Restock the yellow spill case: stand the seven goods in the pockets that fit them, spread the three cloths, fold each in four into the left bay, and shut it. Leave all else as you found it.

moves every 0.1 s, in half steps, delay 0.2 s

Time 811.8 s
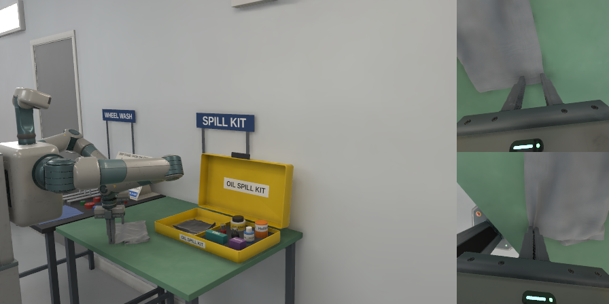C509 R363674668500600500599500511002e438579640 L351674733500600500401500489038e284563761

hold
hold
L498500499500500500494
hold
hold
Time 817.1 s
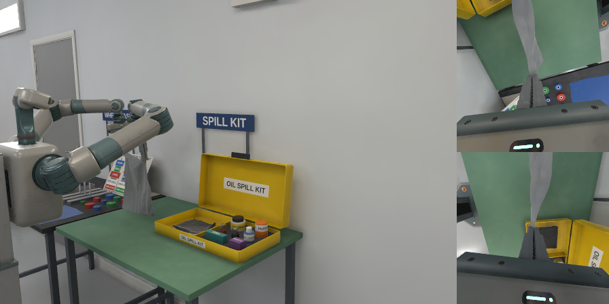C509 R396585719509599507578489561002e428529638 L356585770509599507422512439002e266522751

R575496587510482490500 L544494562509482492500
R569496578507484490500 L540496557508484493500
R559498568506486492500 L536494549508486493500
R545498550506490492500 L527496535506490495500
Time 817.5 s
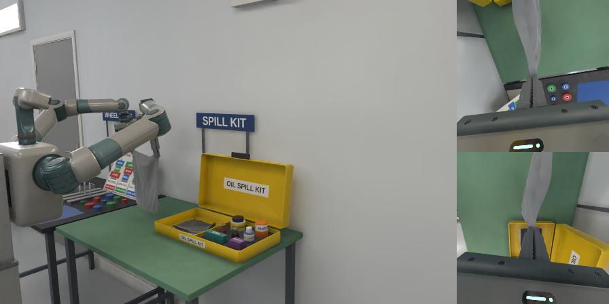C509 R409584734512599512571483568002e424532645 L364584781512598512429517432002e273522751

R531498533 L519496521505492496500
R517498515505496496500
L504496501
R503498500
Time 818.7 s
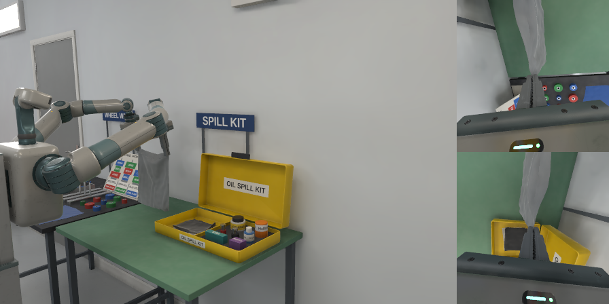C509 R418584745515597517565477573002e419534651 L370583789515597517435522428002e278524751

hold
hold
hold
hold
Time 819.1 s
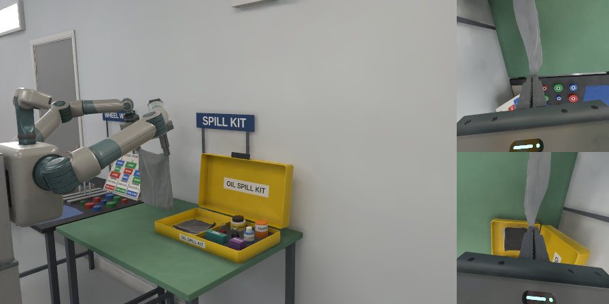C509 R418584745515597517565477572002e419534650 L370583789515597517435522428002e278524751

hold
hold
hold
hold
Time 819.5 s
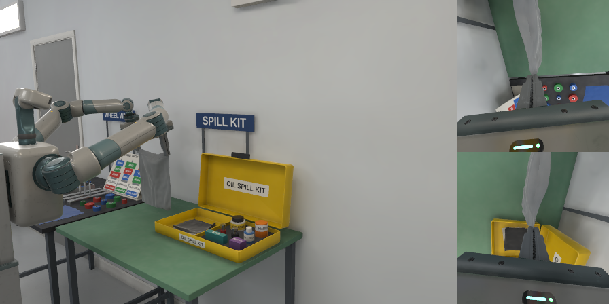C509 R418584745515597517565477572002e419534651 L370583789515597517435522428002e278524751

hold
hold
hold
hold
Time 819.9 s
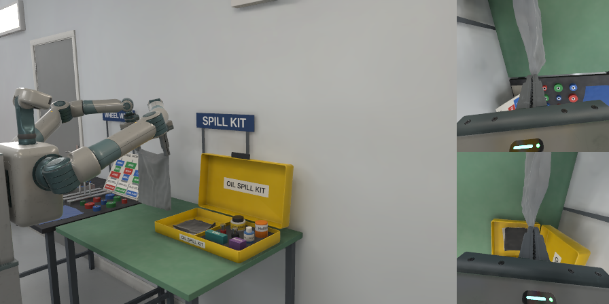C509 R418584745515597517565477572002e419534651 L370583789515597517435522428002e278524751

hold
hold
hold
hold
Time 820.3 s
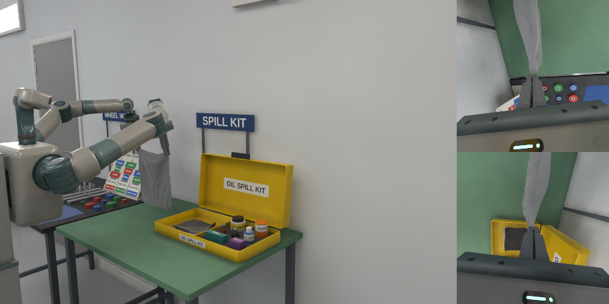C509 R418584745515597517565477572002e419534651 L370583789515597517435522428002e278524751

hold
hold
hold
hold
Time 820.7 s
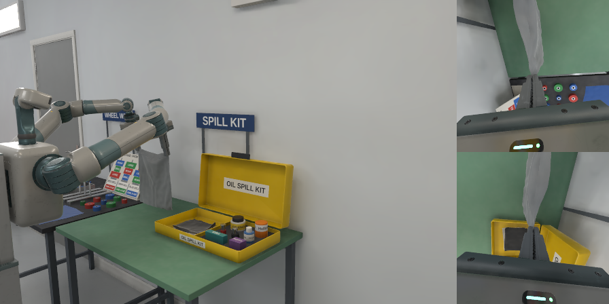C509 R418584745515597517565477572002e419534651 L370583789515597517435522428002e278524751

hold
R501506496 L500504497
R502516497 L501516498e509506502
R503536500 L503536500
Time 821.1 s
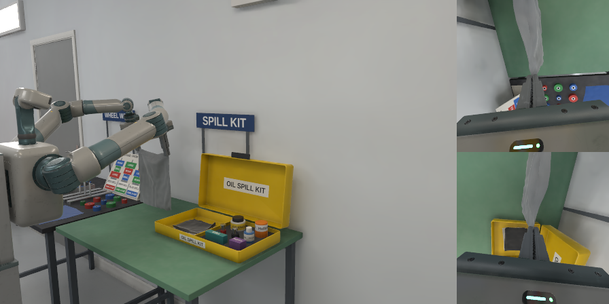C509 R418584745515597517565477572002e419534651 L370583789515597517435522428002e278524751

R501552498 L501552498
R492562487 L492562487
R480564473 L479562475
R463558456499500502500 L463558456498500499500e459516512
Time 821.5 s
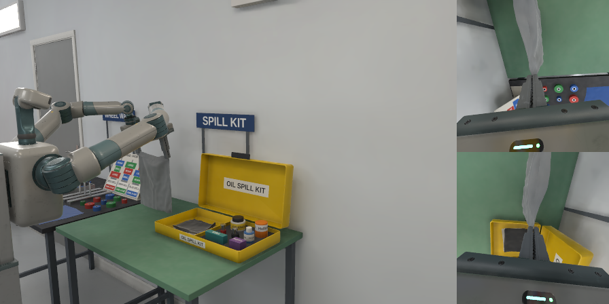C509 R419589746515597517565478573002e421537651 L370588789514597517435522428002e279525752

R451554439e535516473 L451554439497500500500
R443552433498500503500 L444552431
R442554430 L442552430496500502500
R442562430496500505500 L442560430
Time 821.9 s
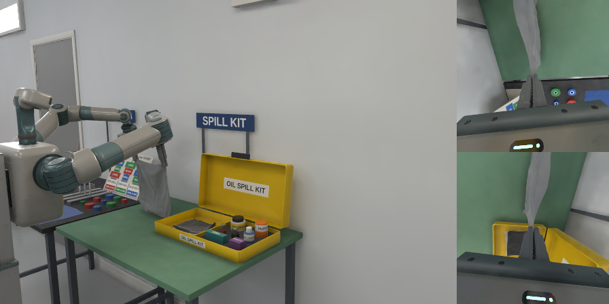C509 R414599740515597516565478572002e426541647 L365599784515597517435522428002e272528754

R444568431 L443568433495500504500
R444574431494500505500 L443574433495500504500e464522508
R443578433494498505500 L444576431494500505500
R443578433494498505500 L443578433494500505500
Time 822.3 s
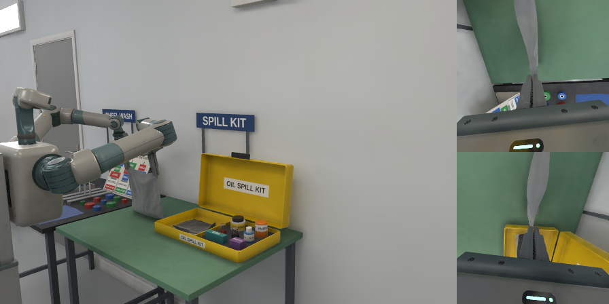C509 R404609730514598516566479572002e432543642 L356609773514598516435521427002e262530755

R444580431494500505500 L445578432494500505500
R445580432494500505500 L444580434494500505500
R444580434494500505500 L445580432494500505500e475554517
R444580434495500506500 L444580434494500505500e475558517
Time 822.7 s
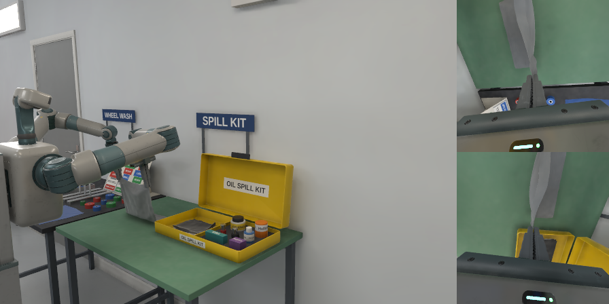C509 R395622719512599513566483573002e435549640 L346622763511599513434517427002e256534757

R444580434495500506500 L444580434494500505500
R444580434495500506500e504544505 L444578434
R445580432494500505500 L444580431495500504500
R445580432494500505500 L444580431494500505500e484556511
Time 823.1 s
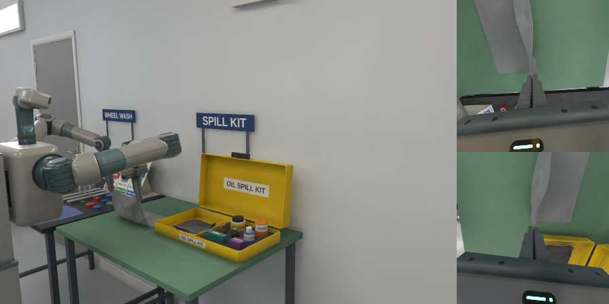C509 R386636709509599510566487574002e436556640 L337635753509599509434513426002e251542759

R443580433494500505500 L444580434e484568511
R443580433494500505500 L444580434494498505500e484568511
R444576434494498505500 L445576437494500505500
R446570438 L446570438494500505500
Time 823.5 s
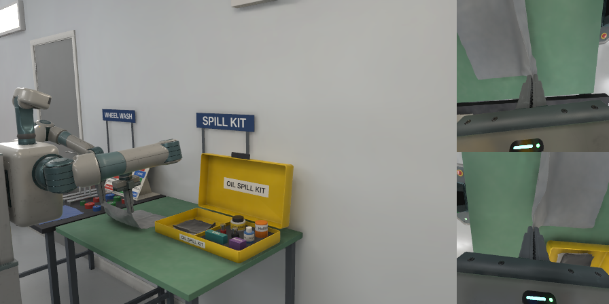C509 R377649698506600506567491574002e436563642 L328649742506600507433509426002e248551761

R449564440495500506500 L449562440494500505500e489554504
R453558443495500506500 L451558442495500506500e486560505
R454552444495500506500 L454554444495500506500e490560503
R458548449494500505500 L458548449496500505500e490546503
